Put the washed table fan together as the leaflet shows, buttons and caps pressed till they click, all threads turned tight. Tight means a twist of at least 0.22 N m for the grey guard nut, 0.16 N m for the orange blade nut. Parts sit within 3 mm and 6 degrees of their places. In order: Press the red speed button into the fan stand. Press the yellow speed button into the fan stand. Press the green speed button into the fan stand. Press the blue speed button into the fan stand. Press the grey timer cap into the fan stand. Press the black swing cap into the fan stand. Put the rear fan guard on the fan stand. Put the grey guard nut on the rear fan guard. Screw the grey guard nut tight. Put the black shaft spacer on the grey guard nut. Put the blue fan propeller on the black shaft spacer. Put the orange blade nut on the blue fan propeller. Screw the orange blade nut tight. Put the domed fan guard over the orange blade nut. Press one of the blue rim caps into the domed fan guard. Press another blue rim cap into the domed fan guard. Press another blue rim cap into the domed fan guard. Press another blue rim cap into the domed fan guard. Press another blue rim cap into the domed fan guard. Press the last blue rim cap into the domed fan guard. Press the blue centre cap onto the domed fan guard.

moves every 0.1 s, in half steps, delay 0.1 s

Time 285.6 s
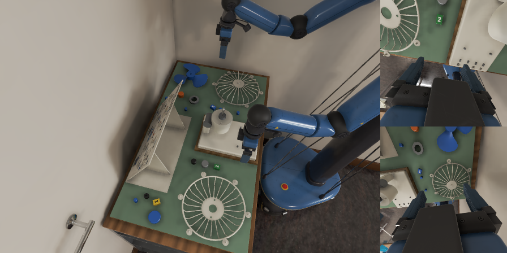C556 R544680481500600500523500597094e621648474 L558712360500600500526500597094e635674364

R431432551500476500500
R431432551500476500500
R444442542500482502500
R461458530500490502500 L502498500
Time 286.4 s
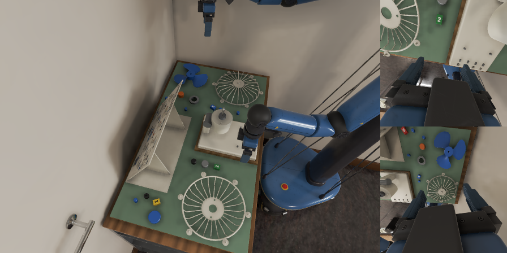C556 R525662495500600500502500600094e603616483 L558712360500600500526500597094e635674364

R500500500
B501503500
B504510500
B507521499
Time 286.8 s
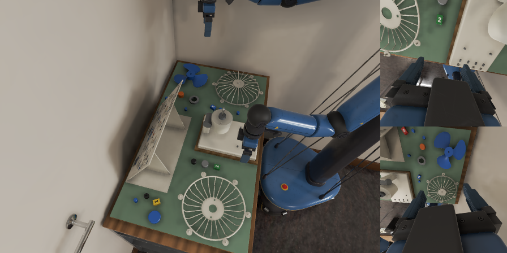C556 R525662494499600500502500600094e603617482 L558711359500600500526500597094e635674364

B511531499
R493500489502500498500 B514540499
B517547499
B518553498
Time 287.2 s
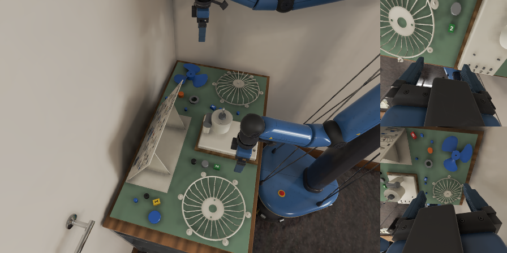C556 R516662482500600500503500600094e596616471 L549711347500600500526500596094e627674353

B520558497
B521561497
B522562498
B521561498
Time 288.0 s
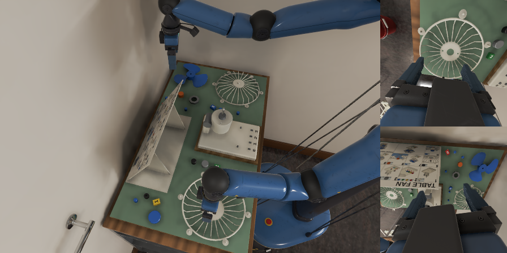C556 R484662436500600500504500600094e562616423 L515712301500600500528500596094e592674304

B512533499
B508524499
B505515499
hold
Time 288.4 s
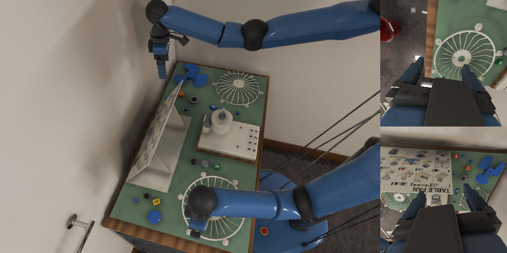C556 R478662427500600500504500600094e556616415 L508712292500600500528500596094e586674296

hold
R498492526499494506460 L506478520501500506500 B500500500
R490484545500486516460 L507460535503500514500
R481480556499478534460 L504444546507500527500
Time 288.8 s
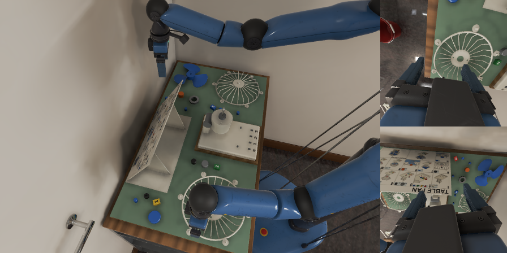C556 R477661431497600500501500600094e556616415 L508708294497600501528500596094e586674295

R474478561497472551500 L503434556512500539500
R476472567493470557460 L504422566515498551500
R478470568489470555460 L507412572518498559500
R483474558490476541472 L509408573517500555500
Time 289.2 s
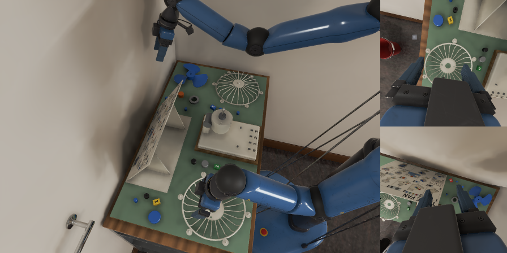C556 R471655446457590489477500597048e566631426 L509691309460591511527501596094e602677296

R488482543494484523500 L509412569515500547500
R490490523499492508500 L505430554509500533500
R495496507500498502500 L501454534506500516500
L500476518505500506500
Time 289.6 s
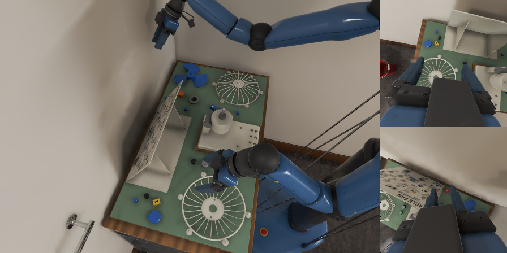C556 R469652453450585484469500595033e567630431 L511676321439578516527501596094e610677295

hold
L502498502
hold
hold
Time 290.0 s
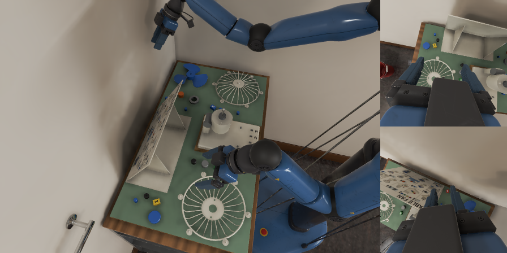C556 R469652452449585484469500595033e567630431 L511674322438577517527500596094e609677295

R500500500
hold
R498506498e500506500 L500506498e500506500
R500516500e500516500 L500516500e500518500
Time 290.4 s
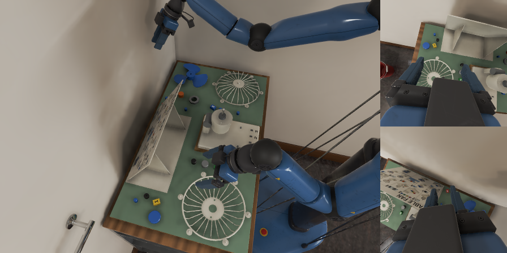C556 R469653452449585484470500595033e567631431 L511675322438577517527500596094e609678295

R502526500e500528500 L500526500e498528500
R502536500e500536500 L500534500e498536500
R500544500e500542500 L500542500e502540500
R500550500e502544500 L500552500e508542497
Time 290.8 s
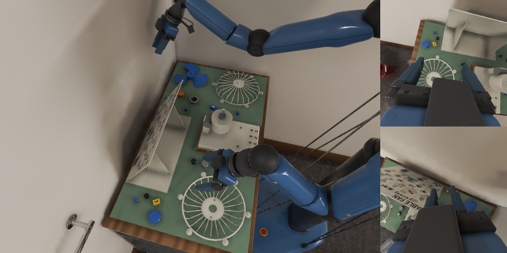C556 R469659452449585484470500595033e567636431 L511681322438577517527500596094e609683295

R500548500e502544500 L500550500e506540497
R500542500e500542500 L500542500e502540500
R500538500e500540500 L500538500e500540500
R502536500e500538500 L502536500e498540500
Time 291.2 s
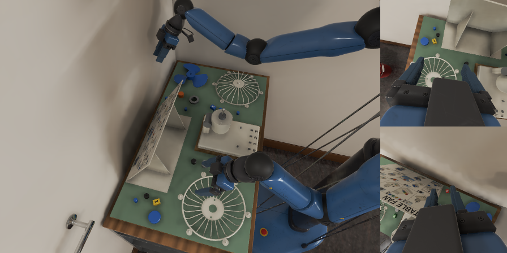C556 R469670452449585484470500595033e568645431 L511692322438577517527500596094e610692295

R502538500e500540500 L502538500e500540500
R500540500e500540500 L500540500e500540500
R500538500e500540500 L500540500e498540500
R500538500e500540500 L500540500e500540500
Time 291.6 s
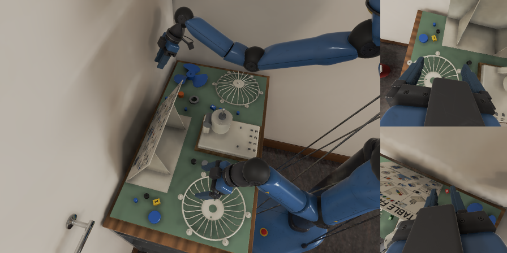C556 R469679452449585484470500595033e568654431 L511701322438577517527500596094e610701295

R500538500e500540500 L500538500e498540500
R500540500e500540500 L500538500e498540500
R500540500e500540500 L500540500e500540500
R500540500e500540500 L502540500e500540500
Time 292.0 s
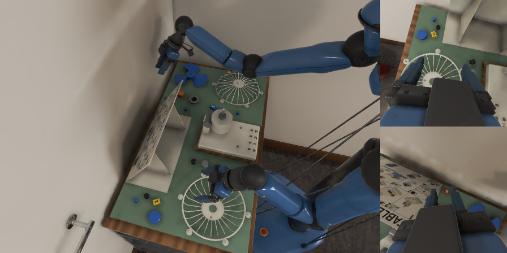C556 R469688452449585484470500595033e568663431 L511709322438576517527500596094e610710295

R502538500e500540500 L502538500e500540500
R502536500e500540500 L500536500e498540500
R500538500e500540500 L500538500e498540500
R500538500e500540500 L500540500e500540500
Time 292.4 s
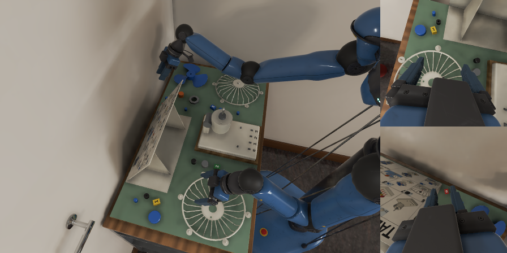C556 R469696452449585484470500595033e568672431 L511718322438576517527500596094e610719295

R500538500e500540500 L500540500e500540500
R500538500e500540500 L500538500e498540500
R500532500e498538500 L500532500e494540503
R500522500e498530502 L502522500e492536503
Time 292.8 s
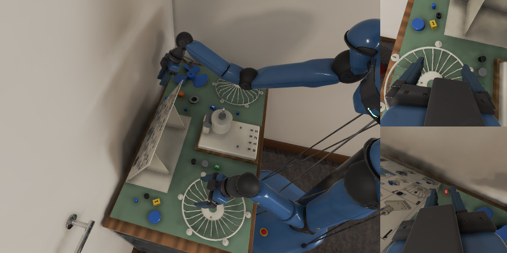C556 R469706452449585484470500595033e567683431 L511728322438576517527500596094e610730295

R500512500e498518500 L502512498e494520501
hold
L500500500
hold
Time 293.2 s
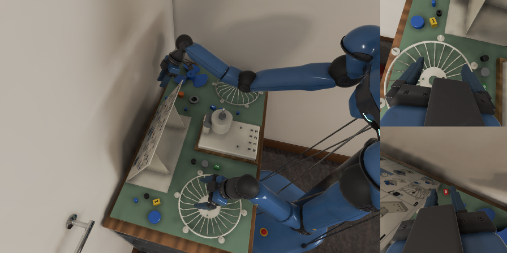C556 R469707452449585484470500595033e567685431 L511729322438577517527500596094e609733295

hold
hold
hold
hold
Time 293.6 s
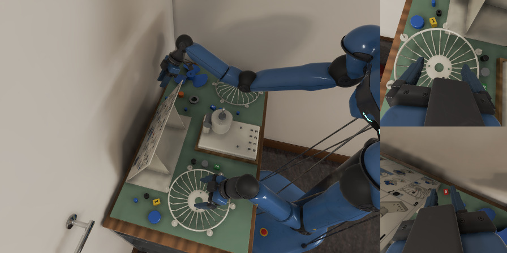C556 R469707452449585484470500595033e567685431 L511729322438577517527500596094e609733295

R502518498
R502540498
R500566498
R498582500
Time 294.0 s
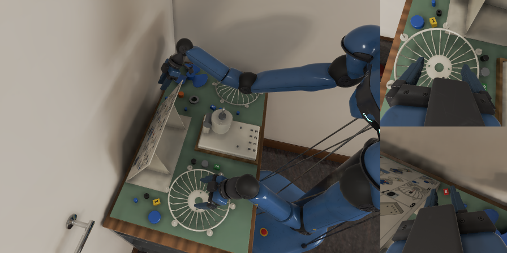C556 R469713452449585484470500595033e568687431 L511729322438577517527500596094e609733295

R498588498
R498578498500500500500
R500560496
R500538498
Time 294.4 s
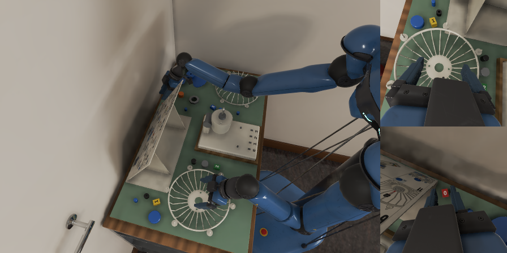C556 R468733452450585483469501595033e571692429 L511729322438577517527500596094e609733295

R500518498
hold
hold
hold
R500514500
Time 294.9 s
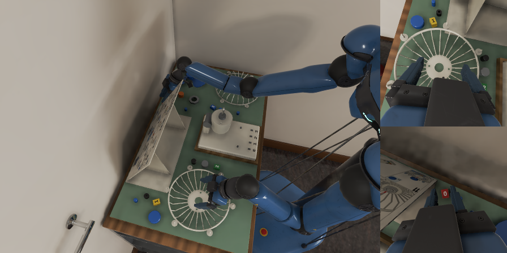C556 R468735451450585484469500595033e571692429 L511729322438577517527500596094e609733295

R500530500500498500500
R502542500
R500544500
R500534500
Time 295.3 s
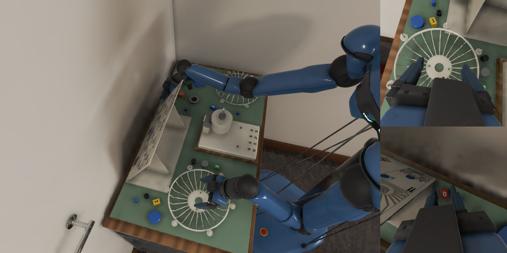C556 R468742451450585483469500595033e571692429 L511729322438577517527500596094e609733295

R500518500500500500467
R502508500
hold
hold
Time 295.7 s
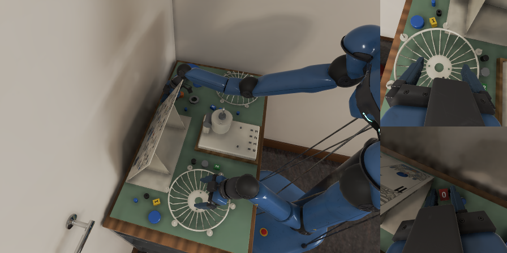C556 R468746451450585483469501595029e571692429 L511729322438577517527500596094e609733295

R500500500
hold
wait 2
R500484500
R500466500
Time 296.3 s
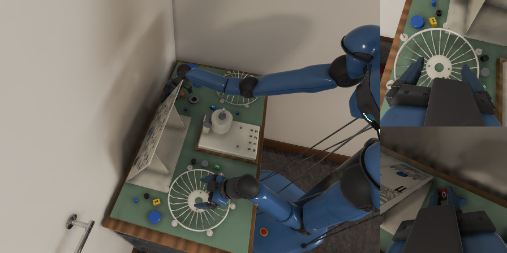C556 R468745452450585483469500595020e571692429 L511729322438577517527500596094e609733295

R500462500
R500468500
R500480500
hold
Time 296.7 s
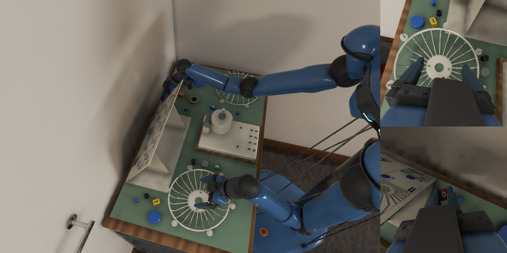C556 R468739452450585483469500595020e571692429 L511729322438577517527500596094e609733295

hold
hold
R500496500 L502496500
R500488500e502492498 L502488500e502488500
R500476500e502478498 L500478500e502474500
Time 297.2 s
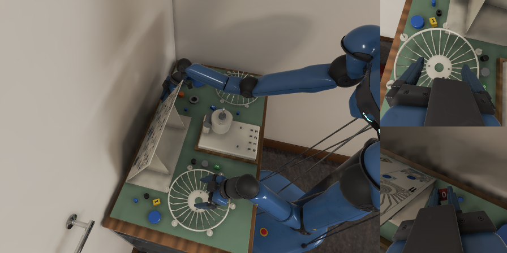C556 R468738452450585483469500595020e571691429 L511729322438577517527500596094e609732295

R502466500e502466498 L500466500e502464500
R502456500e502462500 L502458500e498460500
R500448500e500460500 L500448500e492460503
R500452500e500462500 L500452500e494460503
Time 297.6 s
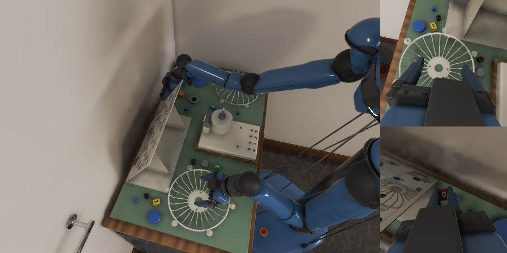C556 R468731452450585483469500595020e571685429 L511722322438577517527500596094e609726295

R500460498e502462498 L500458500e498460500
R500462498500500500500e502462498 L500462500e500460500
R500460500e502462500 L500460500e500460500
R502460500e500462500 L500462500e502460500
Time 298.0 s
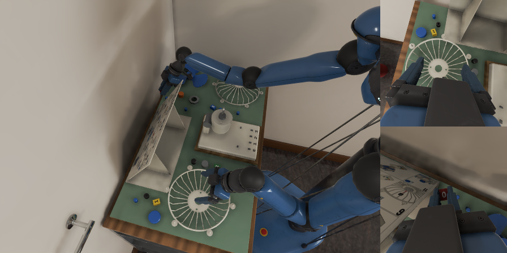C556 R468721451450585483469500595020e571677429 L511712322438577517527500596094e608717296

R502460500e500460500 L500460500e500460500
R500458500e500460500 L500458500e500460500
R500462500e500460500 L500460500e502460500
R500462500e500460500 L500462500e502460500
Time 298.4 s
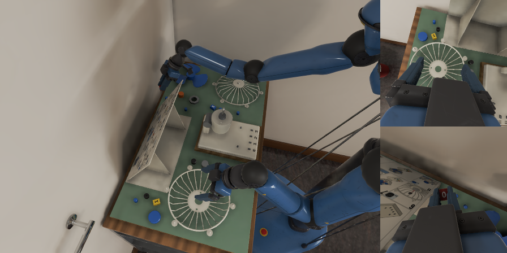C556 R468711452450585483469500595020e571666429 L511702322438576517527500596094e608706296

R500460500e500460500 L502460500e500460500
R500460500e500462500 L502460500e500460500
R502460500e500462500 L500460500e500460500
R502460500e502462500 L500462498e502460500
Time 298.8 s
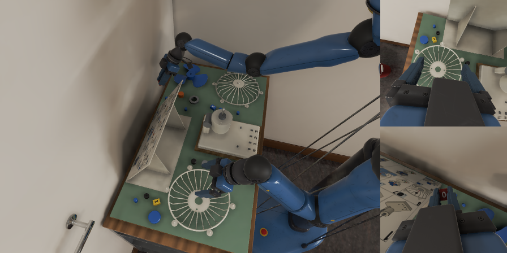C556 R468702452450585483469500595020e571657429 L511693322438577517527500596094e608697296

R500460500e500460500 L500460498e502460500
R500464500e500460500 L500464500e504460500
R500474500e500462500 L500474500e510462497
R500486500e502478500 L502486500e508476497
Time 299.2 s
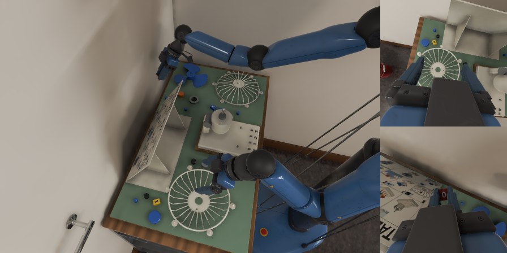C556 R468694452450585483469500595020e571648429 L511685322438576517527500596094e609688295

L502496500
hold
hold
R500498500
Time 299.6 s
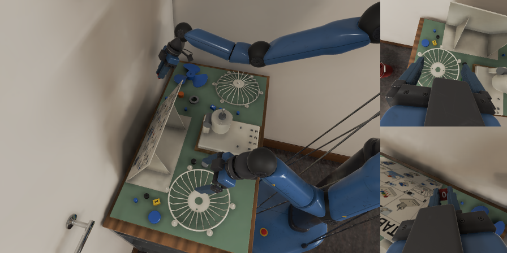C556 R468693452450585483469500595020e571647429 L511684322438577517527500596094e609688295

hold
R516498496
R539500490500504502500
R567502484500508502500
